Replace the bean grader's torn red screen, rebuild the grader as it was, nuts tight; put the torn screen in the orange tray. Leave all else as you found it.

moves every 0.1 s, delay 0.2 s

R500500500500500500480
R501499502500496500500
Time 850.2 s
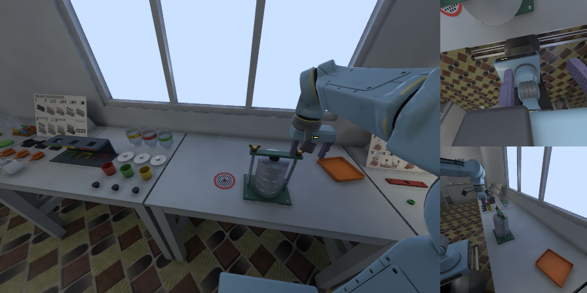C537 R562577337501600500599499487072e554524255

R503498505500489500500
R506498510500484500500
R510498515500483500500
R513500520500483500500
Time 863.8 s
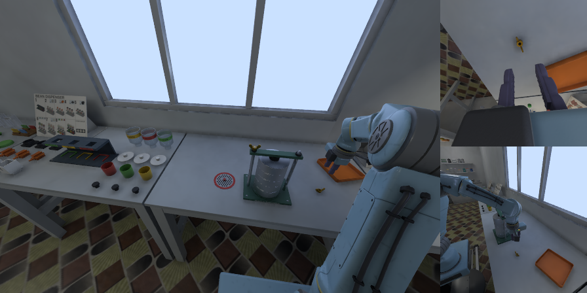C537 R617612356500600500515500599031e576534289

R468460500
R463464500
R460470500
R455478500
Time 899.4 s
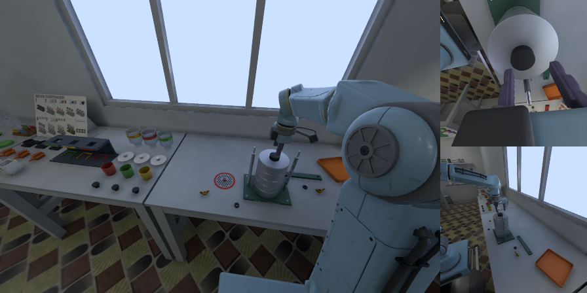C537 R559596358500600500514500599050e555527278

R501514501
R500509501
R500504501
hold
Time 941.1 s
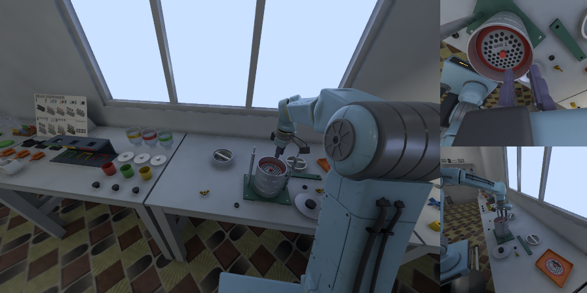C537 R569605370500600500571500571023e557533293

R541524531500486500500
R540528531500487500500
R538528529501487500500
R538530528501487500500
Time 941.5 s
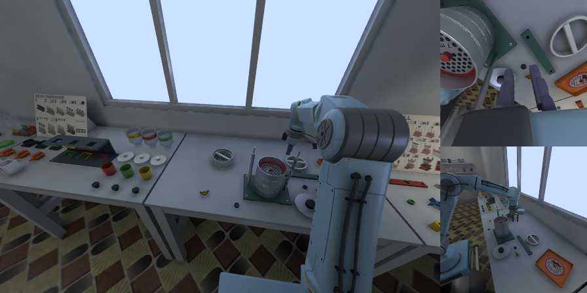C537 R587615384500600499555501584023e567542308

R538533528501486500500
R536535528501486500500
R533537526501487500500
R530538523500487500500
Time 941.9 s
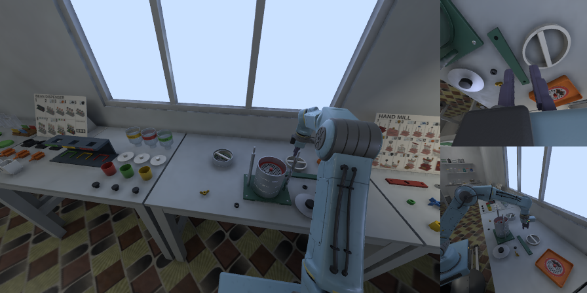C537 R604629396500600500536500593023e578556322

R522533516500487500500
R513527510501487500500
R505514504501492500500
hold
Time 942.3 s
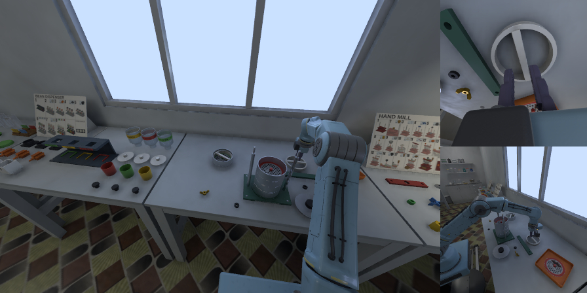C537 R613643403500600500517501599023e586569330

hold
hold
R500506501
R500512501
R501513502
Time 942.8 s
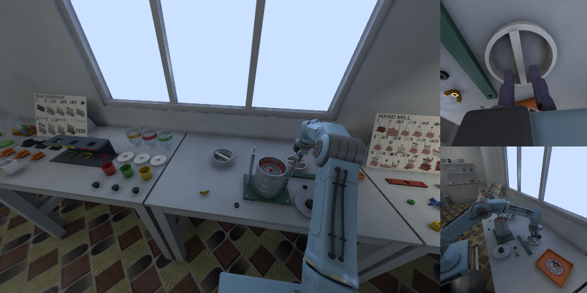C537 R614644403500600500515500599023e587570330

R501509503
R501505503
hold
hold
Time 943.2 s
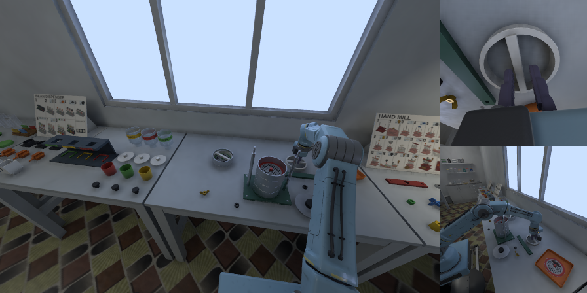C537 R614649404500600500515500599023e587573332

hold
R500500500500500500477
hold
hold
hold
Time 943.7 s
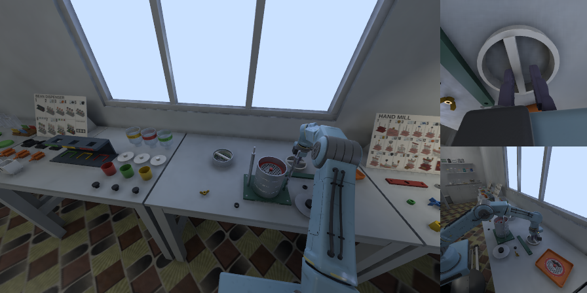C537 R614649405500600500515500599012e587573332

hold
hold
R500498500
R500493500
R497482499
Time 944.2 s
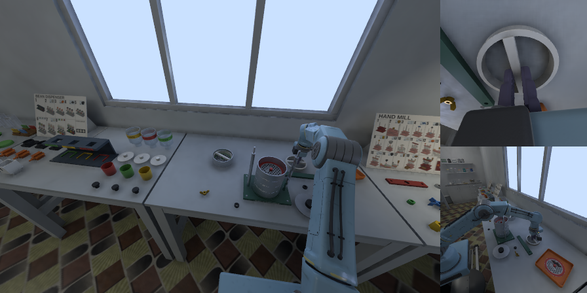C537 R614649405500600500515500599011e587573332

R493470498
R486461497500501500500
R477458494
R469459491500501500500
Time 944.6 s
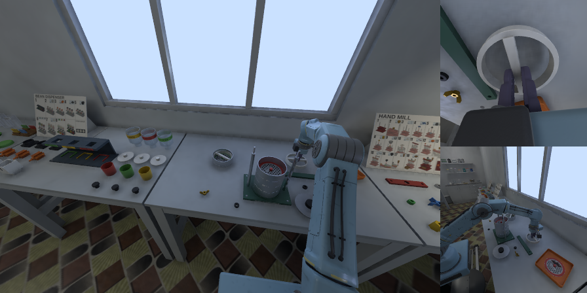C537 R612640404500600500515500599011e584567329

R465461488
R464464486500501500500
R463467483499502500500
R462468479
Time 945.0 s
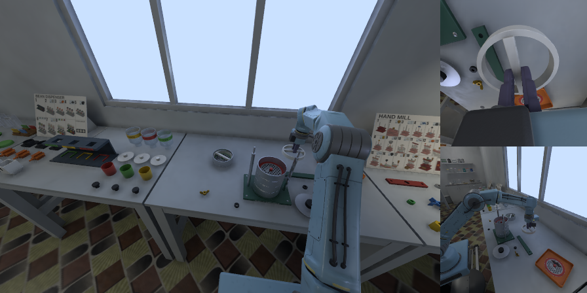C537 R599622400500600501517499599011e576555321

R463471476500501500500
R463473472
R464476469500501500500
R466480466499501500500
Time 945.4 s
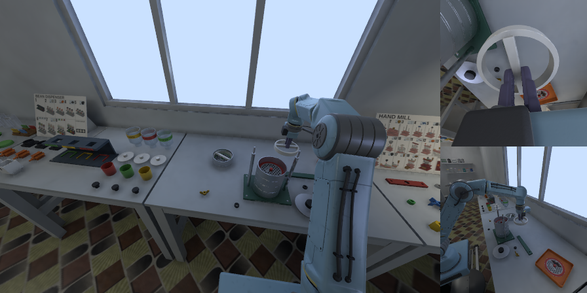C537 R582609390500600501519499598011e566543309

R468483463499501500500
R470489460
R474497458500502500500
R480507466
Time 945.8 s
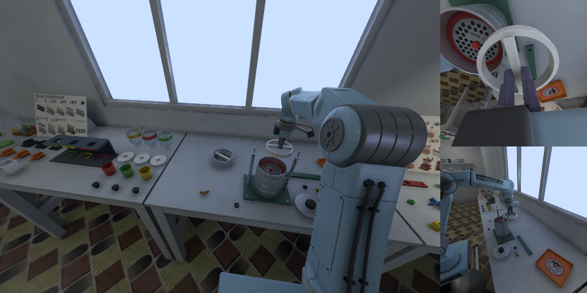C537 R568601375500600500521500598011e560533293

R488517478
R495518490499501500500
R498511496
R500505499
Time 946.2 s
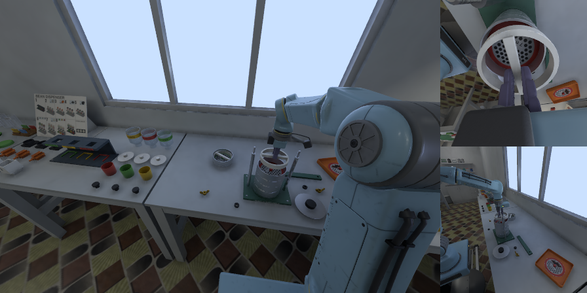C537 R560605362500600500522500597011e557529284

hold
hold
hold
R500501500
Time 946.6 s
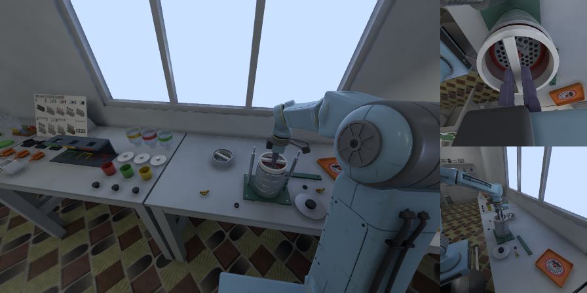C537 R560607362500600500523500597011e557529285

R500503500
R499504501
R500505501
R500505500
R500505499
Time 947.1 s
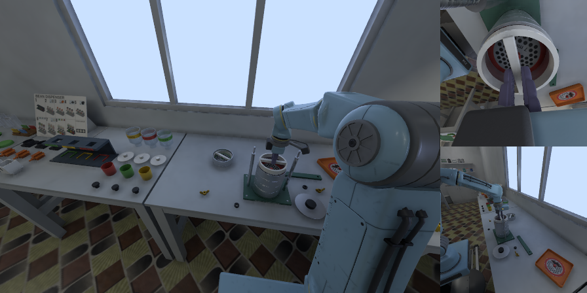C537 R560609362500600500523500597011e557530286

R500506499500500500500
R500499500
hold
hold
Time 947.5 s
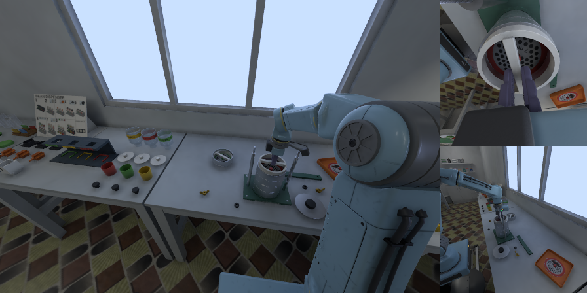C537 R560609362500600500523500597011e557530285

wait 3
R500500501
R500501501
R499501500
hold
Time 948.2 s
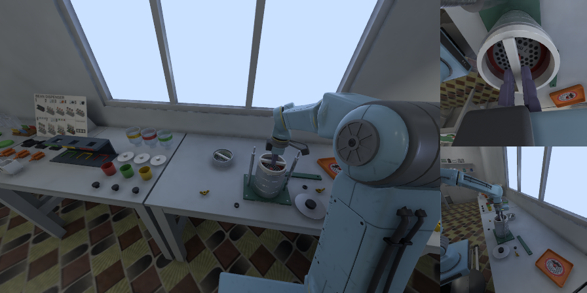C537 R560609362500600500523500597011e557530286

R499500499
R499500498
R500500498
R501500498
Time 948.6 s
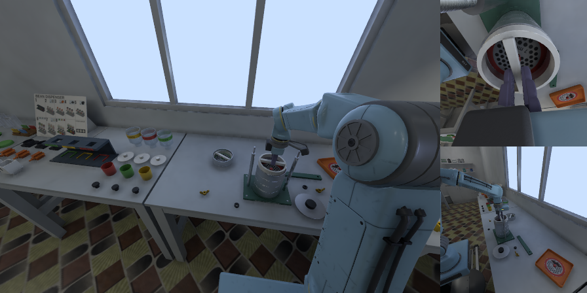C537 R560609362500600500523500597011e557530285

R502500499
R502500501
R501500502
R501500502
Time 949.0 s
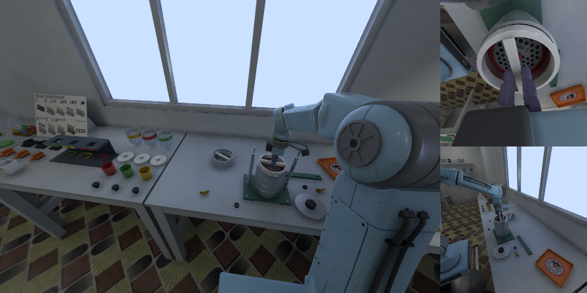C537 R560609361500600500523500597011e558530285

R500500502
R499500502
R498501500
R499501498
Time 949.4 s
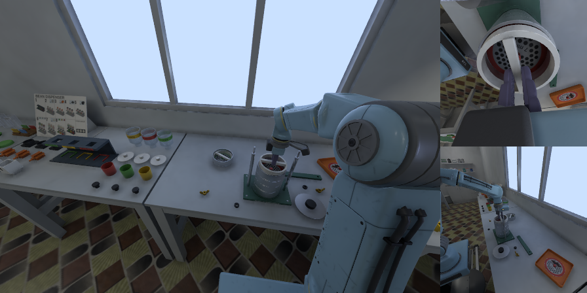C537 R560609362500600500523500597011e558530286

hold
hold
R500501500
hold
